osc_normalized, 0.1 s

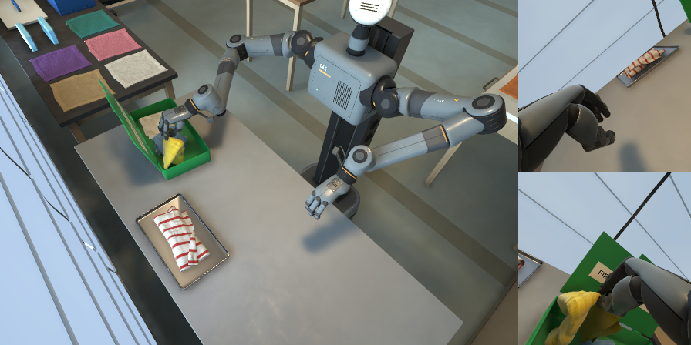R 717 -289 177, 44 -11 -89, 86 -23 46, 0, tips 16 37 124, 24 52 125, 6 51 125, -13 47 121. L 499 296 182, 20 -1 -98, -98 2 -20, 26, tips 17 -26 123, 25 -68 124, 6 -68 124, -14 -68 121. Base. Camera 1020 594 1106, -40 -45 -80, -77 63 3

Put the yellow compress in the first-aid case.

[0.021, 0.005, -0.035, -0.006, -0.014, -0.013, 1.00, 0.000, 0.000, 0.000, 0.000, 0.000, 0.000, 0.000, 0.000, 0.000, 0.000, 0.000, 0.000, 0.000, 0.000, 0.000, 0.000, 0.000, 0.000, 0.45, 0.000, 0.000, 0.000, 0.000, 0.000, 0.000, 0.000, 0.000, 0.000, 0.000, 0.000, 0.000, 0.000, 0.000, 0.000]
